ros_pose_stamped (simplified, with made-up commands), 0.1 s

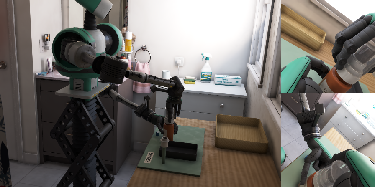R 442 -46 985, 0 -1 -100, -20 98 -1, 40, tips 15 20 124, 22 76 126, 4 74 125, -12 68 122, -28 71 109. L 441 -39 914, 40 -86 -33, -91 -42 0, 45, tips 15 -15 124, 23 -74 125, 7 -75 125, -10 -43 56, -22 -42 51. Base. Camera 657 -1541 1529, -23 94 -27, 97 25 4
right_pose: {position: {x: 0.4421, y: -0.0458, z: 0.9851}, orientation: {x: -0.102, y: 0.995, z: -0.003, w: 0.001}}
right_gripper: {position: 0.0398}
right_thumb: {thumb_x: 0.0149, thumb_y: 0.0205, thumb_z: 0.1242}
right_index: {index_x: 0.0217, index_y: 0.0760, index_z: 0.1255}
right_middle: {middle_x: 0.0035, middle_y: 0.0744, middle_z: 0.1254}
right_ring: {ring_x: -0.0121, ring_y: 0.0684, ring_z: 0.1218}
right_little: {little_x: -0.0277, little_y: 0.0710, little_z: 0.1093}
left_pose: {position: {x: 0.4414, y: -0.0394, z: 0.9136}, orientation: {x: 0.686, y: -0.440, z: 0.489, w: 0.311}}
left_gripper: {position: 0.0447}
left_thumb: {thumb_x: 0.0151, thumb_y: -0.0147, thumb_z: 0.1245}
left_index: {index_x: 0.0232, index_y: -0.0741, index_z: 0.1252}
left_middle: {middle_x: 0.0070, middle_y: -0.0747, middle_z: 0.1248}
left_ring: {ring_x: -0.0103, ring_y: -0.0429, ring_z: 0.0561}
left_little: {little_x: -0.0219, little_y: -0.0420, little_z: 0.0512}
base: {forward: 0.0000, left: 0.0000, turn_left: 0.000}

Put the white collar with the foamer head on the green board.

right_pose: {position: {x: 0.4421, y: -0.0444, z: 0.9868}, orientation: {x: -0.348, y: 0.938, z: -0.002, w: 0.001}}
right_gripper: {position: 0.0252}
right_thumb: {thumb_x: 0.0166, thumb_y: 0.0533, thumb_z: 0.1140}
right_index: {index_x: 0.0207, index_y: 0.0540, index_z: 0.1204}
right_middle: {middle_x: 0.0041, middle_y: 0.0622, middle_z: 0.1220}
right_ring: {ring_x: -0.0121, ring_y: 0.0683, ring_z: 0.1218}
right_little: {little_x: -0.0276, little_y: 0.0708, little_z: 0.1093}
left_pose: {position: {x: 0.4414, y: -0.0386, z: 0.9126}, orientation: {x: 0.686, y: -0.440, z: 0.489, w: 0.311}}
left_gripper: {position: 0.0293}
left_thumb: {thumb_x: 0.0178, thumb_y: -0.0591, thumb_z: 0.1102}
left_index: {index_x: 0.0209, index_y: -0.0513, index_z: 0.1184}
left_middle: {middle_x: 0.0054, middle_y: -0.0540, middle_z: 0.1179}
left_ring: {ring_x: -0.0107, ring_y: -0.0425, ring_z: 0.0556}
left_little: {little_x: -0.0212, little_y: -0.0413, little_z: 0.0520}
